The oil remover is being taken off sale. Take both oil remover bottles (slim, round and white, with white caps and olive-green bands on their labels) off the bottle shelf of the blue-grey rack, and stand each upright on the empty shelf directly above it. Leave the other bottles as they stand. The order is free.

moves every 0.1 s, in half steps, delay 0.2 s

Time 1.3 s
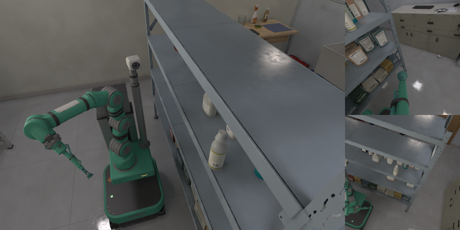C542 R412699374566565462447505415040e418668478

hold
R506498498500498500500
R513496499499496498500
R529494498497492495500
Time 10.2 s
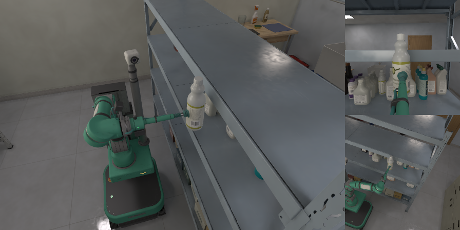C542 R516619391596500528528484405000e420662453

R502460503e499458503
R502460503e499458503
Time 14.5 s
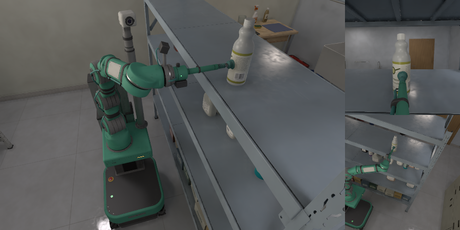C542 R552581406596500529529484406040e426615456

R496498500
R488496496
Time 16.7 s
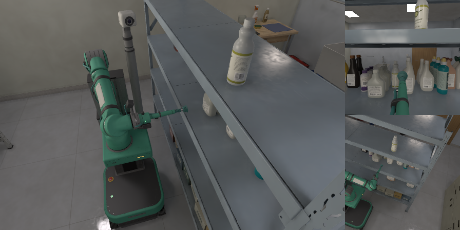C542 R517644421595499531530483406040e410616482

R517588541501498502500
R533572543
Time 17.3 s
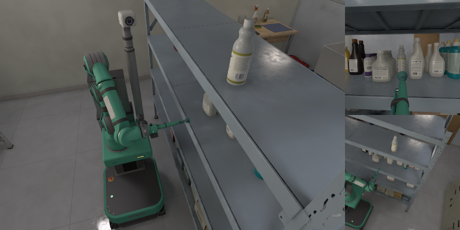C542 R523671435595499532531484406040e410618479

R586500530498504501500
R584496524
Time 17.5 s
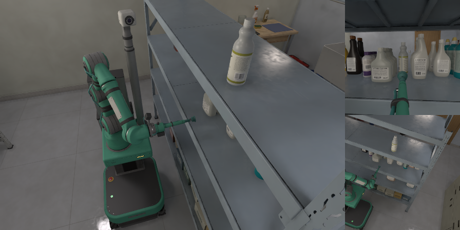C542 R532674440595499532531484406040e411618476

R579494523500504500500
R575494521502506499500
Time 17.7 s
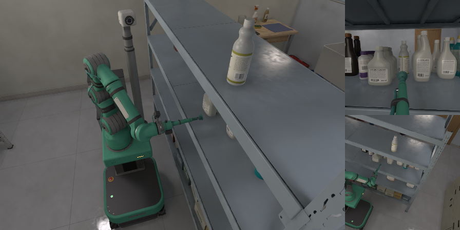C542 R541675443595500531531484406040e413617474

R567496519
R546498513500502500500
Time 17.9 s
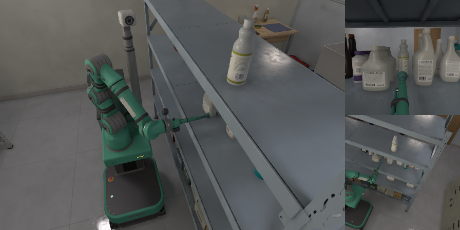C542 R550674446595500530530483406040e416617471

R528496506
R511496502
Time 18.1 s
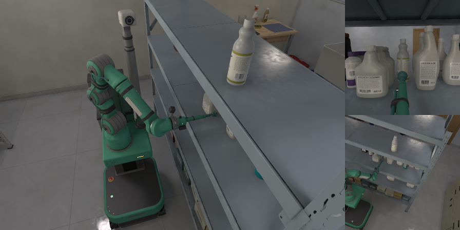C542 R558674449596500529528484405040e420618469

hold
hold
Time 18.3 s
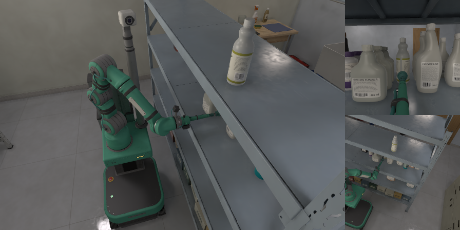C542 R562674450596500528528484405040e421618468

hold
hold
hold
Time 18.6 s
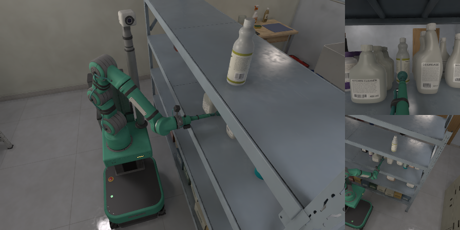C542 R562674450596500528528484405040e422618468

R495496496
hold
R496498498
hold
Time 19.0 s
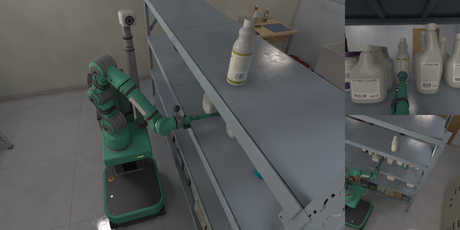C542 R562674449596500528528484405040e421618468

hold
R508498502500500500460
R520498506
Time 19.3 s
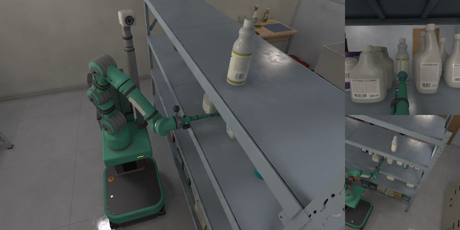C542 R561674449596500528528484405040e421618468

R536498512
R550498515
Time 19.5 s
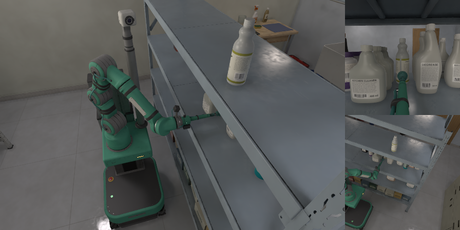C542 R562674449596500528528484405040e422618468

R560500516
R560500516
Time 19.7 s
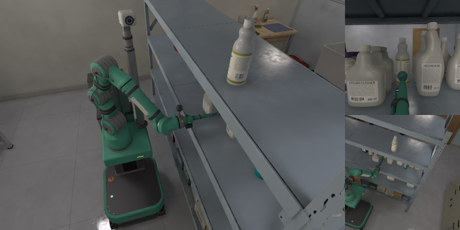C542 R566674451596500528528484405000e424618467

R547498515
R531498511
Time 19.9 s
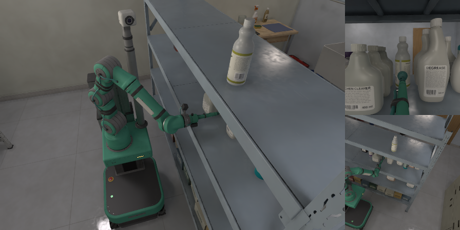C542 R573674453596500528528484405000e429619466

R518498505
R511498502
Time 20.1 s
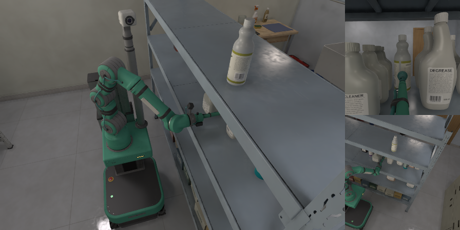C542 R579674454596500528528484405000e433620465

hold
hold
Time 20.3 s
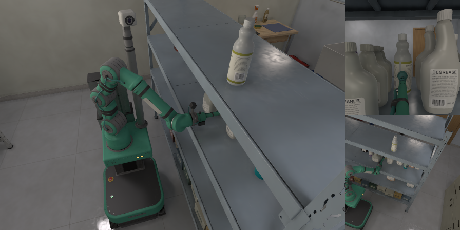C542 R581674455596500528528484405000e434620464

hold
hold
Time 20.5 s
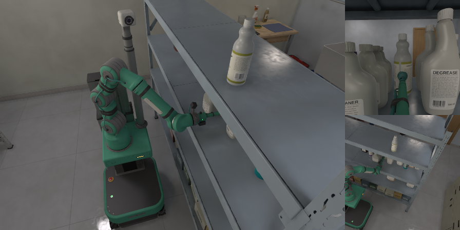C542 R582674455596500528528484405000e435620464

hold
hold
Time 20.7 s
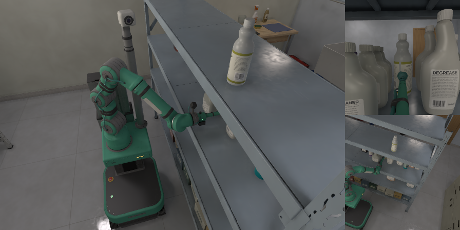C542 R582674455596500528528484405000e435620464

R507500503
hold
hold
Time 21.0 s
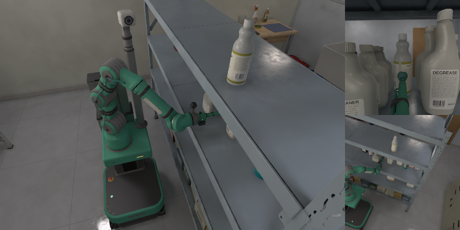C542 R581674455596500528528484405000e435620464

R503500501
hold
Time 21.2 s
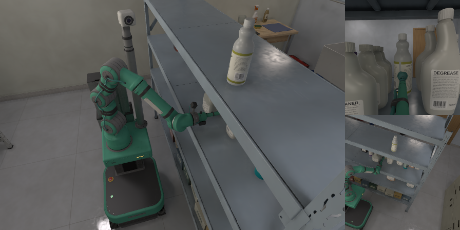C542 R582674455596500528528484405000e435620464

hold
R501494502
R500484500
R489478498
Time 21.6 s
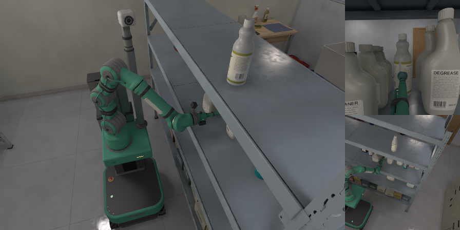C542 R582674455596500528528484405000e435620464

R471480492
R449486488
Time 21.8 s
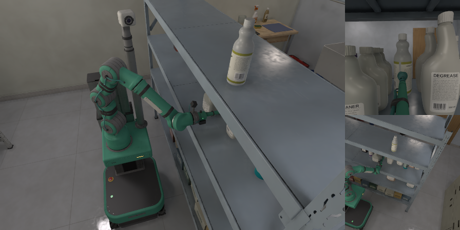C542 R582672455596500528528484405000e434620464

R434492483
R425498479
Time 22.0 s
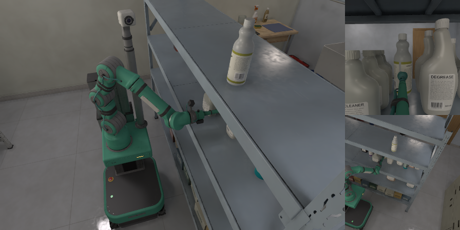C542 R577670454596500528528484405000e431619465

R422500479
R422500479498498501500
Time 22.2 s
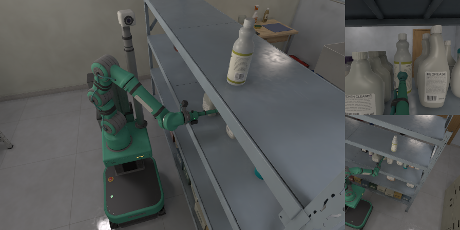C542 R569669452596500528527484405000e425618467

R423500476498496501500
R424500475500494500500
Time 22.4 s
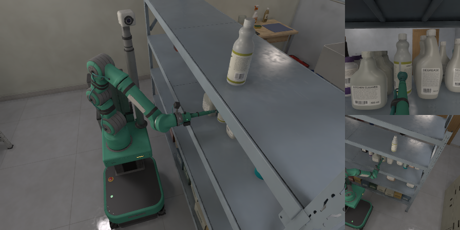C542 R560669449596500528528484405000e419617470

R424498475500494500500
R422498474500494500500
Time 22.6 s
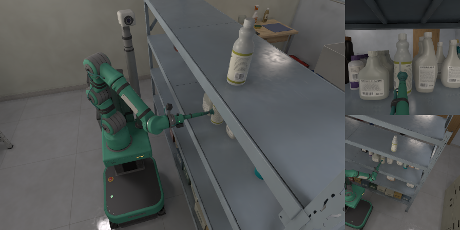C542 R551669447596500529529484406000e415617472

R416498473500494500500
R415496467
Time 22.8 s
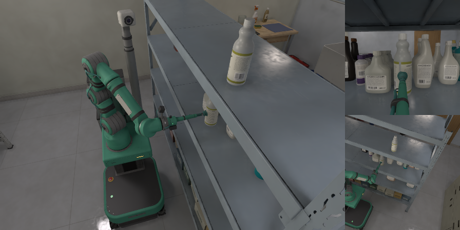C542 R542669444595500531531484406000e412617475

R411496462498496501500
R417486460
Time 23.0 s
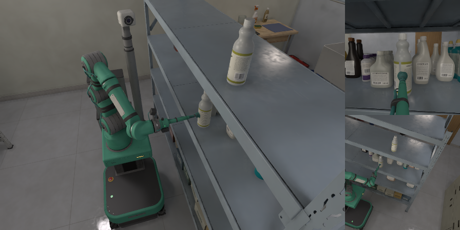C542 R532669441594500533532484407000e410617478

R428472463500498500500
R441452467
